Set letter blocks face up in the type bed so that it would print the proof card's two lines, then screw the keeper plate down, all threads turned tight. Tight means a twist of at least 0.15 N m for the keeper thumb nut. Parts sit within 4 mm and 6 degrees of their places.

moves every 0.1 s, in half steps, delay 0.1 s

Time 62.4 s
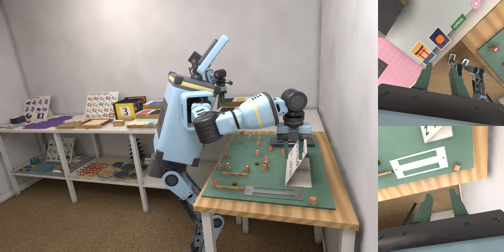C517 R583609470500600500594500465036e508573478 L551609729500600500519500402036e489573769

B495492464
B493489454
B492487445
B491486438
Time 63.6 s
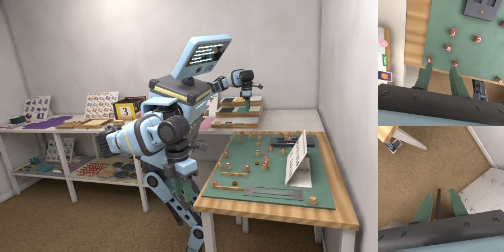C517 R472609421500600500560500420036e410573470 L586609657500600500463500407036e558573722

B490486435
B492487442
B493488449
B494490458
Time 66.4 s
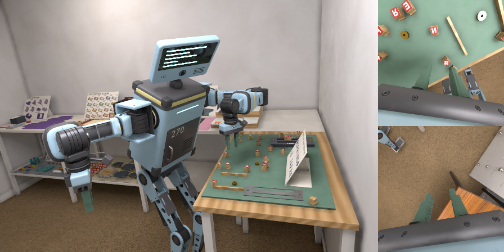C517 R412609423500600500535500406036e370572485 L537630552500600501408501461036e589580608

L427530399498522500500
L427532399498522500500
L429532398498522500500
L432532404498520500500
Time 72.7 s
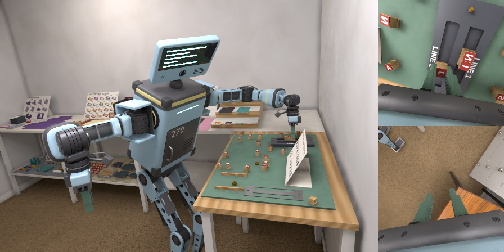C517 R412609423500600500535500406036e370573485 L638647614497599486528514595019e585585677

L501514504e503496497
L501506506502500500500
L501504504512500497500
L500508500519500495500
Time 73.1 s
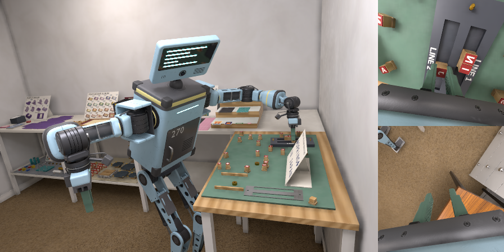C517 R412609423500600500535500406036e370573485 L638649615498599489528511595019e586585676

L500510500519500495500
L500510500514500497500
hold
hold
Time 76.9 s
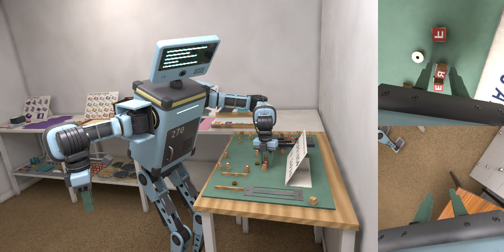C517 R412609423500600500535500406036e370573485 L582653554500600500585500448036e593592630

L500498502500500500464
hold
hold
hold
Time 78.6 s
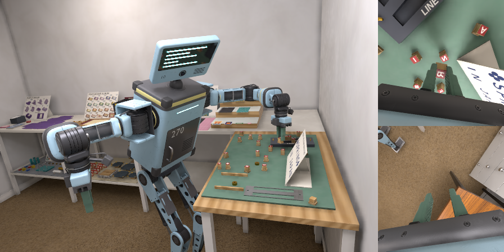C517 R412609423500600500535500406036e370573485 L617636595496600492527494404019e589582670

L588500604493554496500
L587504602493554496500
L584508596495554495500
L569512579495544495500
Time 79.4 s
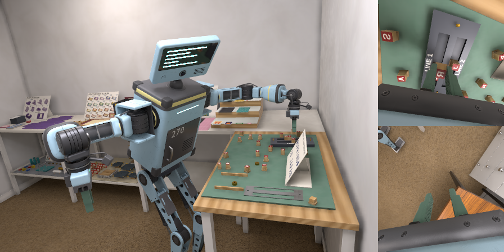C517 R412609423500600500535500406036e370573485 L643639625494599487472486405019e585582678

L500500500
hold
hold
L500510500
L500520500
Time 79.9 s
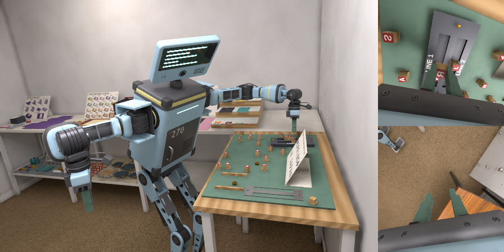C517 R412609423500600500535500406036e370573485 L643640625494599487472486405019e585582678

L500530500
L500532500
L500530500500500498500
L500524502
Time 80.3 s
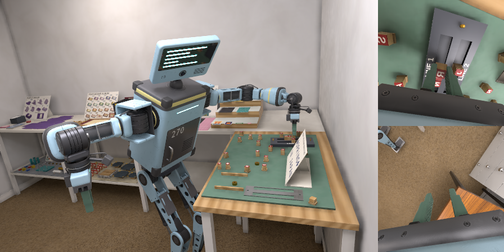C517 R412609423500600500535500406036e370573485 L643647625495599487472486405019e585584678

L501514504
L500506506502500500500
L497504505512500497500
L495508503519500495500
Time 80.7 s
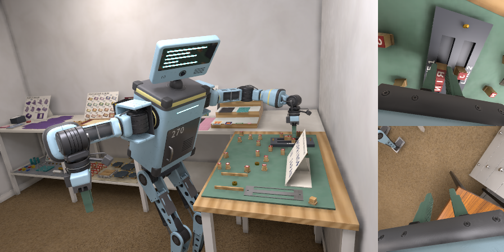C517 R412609423500600500535500406036e370573485 L643649625496599490471489405019e585584678

L495510503519500495500
L499510502514500497500
L499506502508500498500
hold
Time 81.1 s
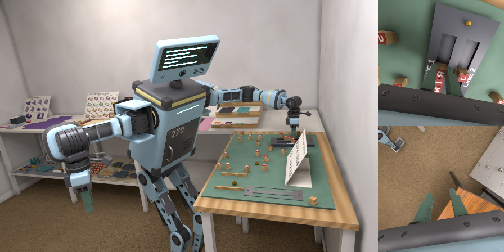C517 R412609423500600500535500406036e370573485 L642650625499600500471500404019e586585676

hold
L501504504500500502512
hold
hold
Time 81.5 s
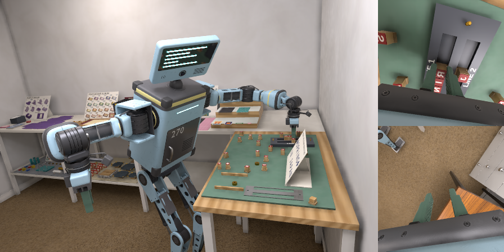C517 R412609423500600500535500406036e370573485 L642651626498600500471500404031e586585676

hold
hold
L500496498
L500490500
L498464500
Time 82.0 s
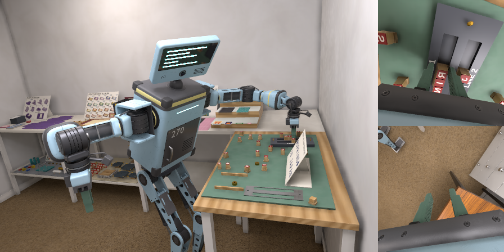C517 R412609423500600500535500406036e370573485 L642650625498600500471500404031e586584676

L491436506500496500505
L464436528502480500500
L433452552502466500500
L412476569500456500500
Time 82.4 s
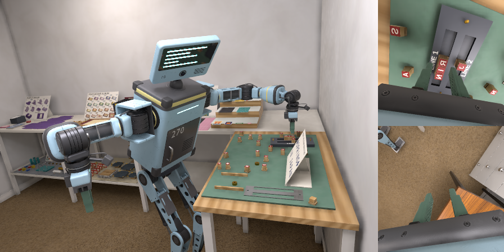C517 R412609423500600500535500406036e370573485 L637638629499600501481501402036e581580685

L402494578498450500500
L400502579498448500500
L400502577500448502500e409474583
L400500577500450502500e399478575
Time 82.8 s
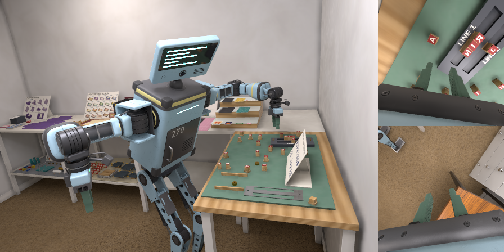C517 R412609423500600500535500406036e370573485 L616636646500600500518500402036e562574705

L398502577499448502500
L398504579500448502500
L400504577500450502500e376476550
L401510574500450500500e372480539
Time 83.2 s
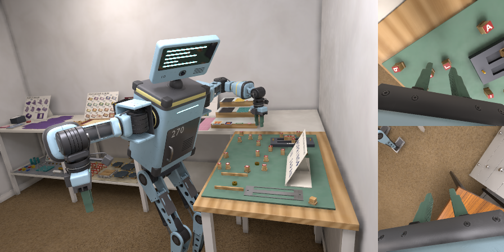C517 R412609423500600500535500406036e370573485 L594637663500600501554500416036e537569718

L408518570498452500500e376480525
L426520558499462502500e400482513
L447518542500472502500e429488505
L472510521
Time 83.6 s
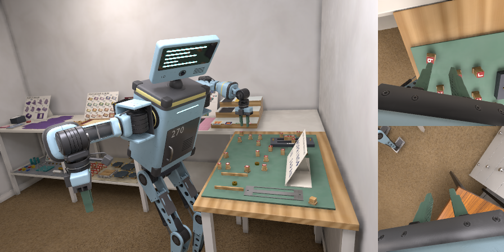C517 R412609423500600500535500406036e370573485 L576640677500600500578500437036e515565722

L491504506500496500500
hold
hold
L500526502500498500500
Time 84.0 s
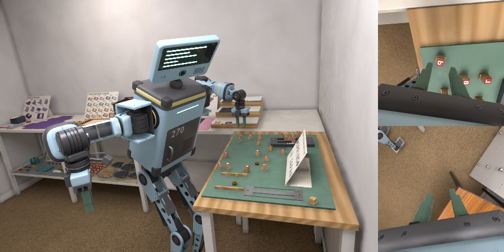C517 R412609423500600500535500406036e370572485 L574641679500600500580500440036e513565722

L499550504
L499556502500498500500e516512500
L500548502e516514500
L502528500
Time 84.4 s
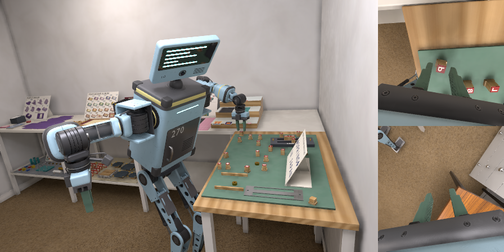C517 R412609423500600500535500406036e370573485 L574651679500600500581500442036e517567722

hold
hold
L498500500500500500464
hold
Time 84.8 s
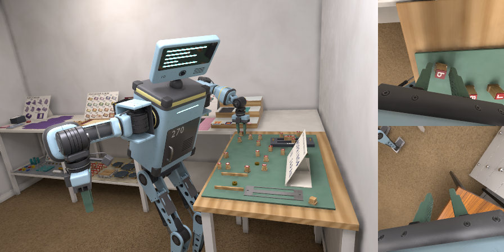C517 R412609423500600500535500406036e370573485 L574653679500600500581500442033e517567722

hold
hold
hold
hold
L502460500
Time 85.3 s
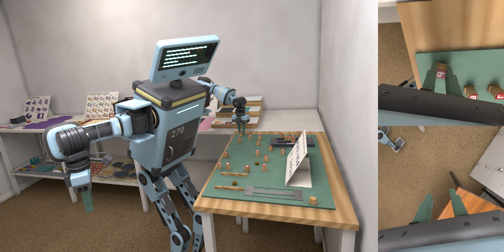C517 R412609423500600500535500406036e370573485 L573653679500600500581500442019e517567722

L507424496500502500500e481488499
L531422476498516500500e520498497
L562438451499532502500e571510496
L591464434497544503500e616518485
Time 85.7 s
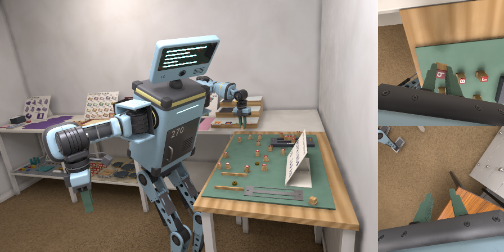C517 R412609423500600500535500406036e370573485 L580638674499600499574500432019e522567721

L606488422494550501500e631524473
L609500417494552500500e634526458
L609500417494552500500e627526447
L608498419493552498500e616524438
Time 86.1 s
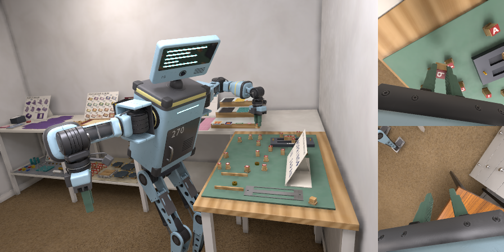C517 R412609423500600500535500406036e370573485 L604636657496600495542497409019e551572713

L610498419493552498500
L610502419493552498500
L611500416493552496500
L608506419493550496500
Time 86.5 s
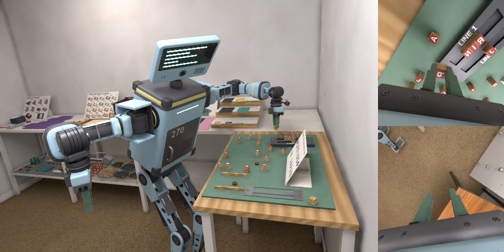C517 R412609423500600500535500406036e370573485 L628636638494599491504491400019e573578695

L605510424492548494500e576516399
L584514440495540495500e558508409
L560514458497528495500
L532512480499514496500
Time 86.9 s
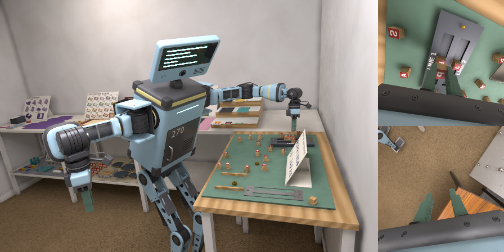C517 R412609423500600500535500406036e370572485 L646639624493599488474487404019e586581675

L513506495500506498500
L504502499
hold
hold
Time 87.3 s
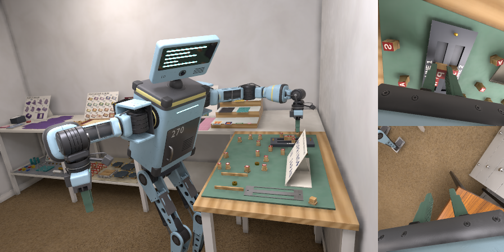C517 R412609423500600500535500406036e370572485 L647640623493599488471487405019e587581673

hold
L500508502500500498500
L500518502
L500528502
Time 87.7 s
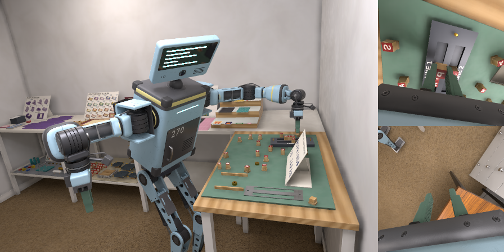C517 R412609423500600500535500406036e370572485 L647642624494599488471487405019e587582674

L500532500
L500530500
L500524500
L501514504
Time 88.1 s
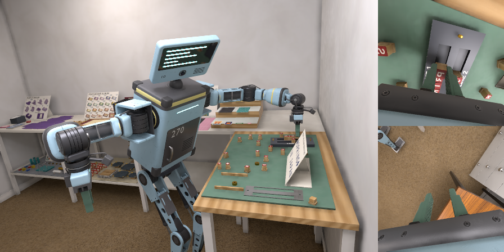C517 R412609423500600500535500406036e370572485 L647648624494599488471487405019e587584673

L501506506501498498500
L499504504509498496500
L495508503519500495500
L495512503519500495500
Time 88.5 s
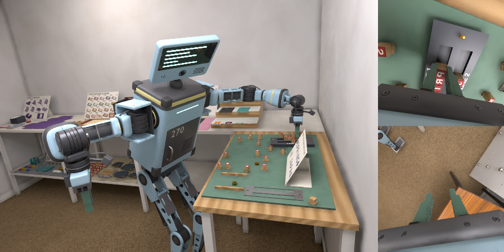C517 R412609423500600500535500406036e370572485 L647649624497600494471494404019e587584672

L499510502514500497500
L499506502508500498500
hold
hold
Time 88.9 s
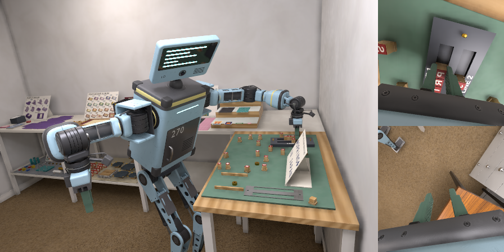C517 R412609423500600500535500406036e370572485 L647650624499600501471500404019e588584671

L501502504500500500512
hold
L500500502
hold
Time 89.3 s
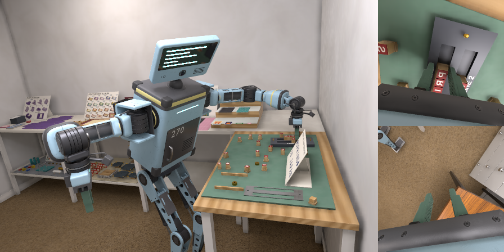C517 R412609423500600500535500406036e370572485 L647651624499600501471500404031e588584671

hold
hold
L500492500
L500460500500498502500
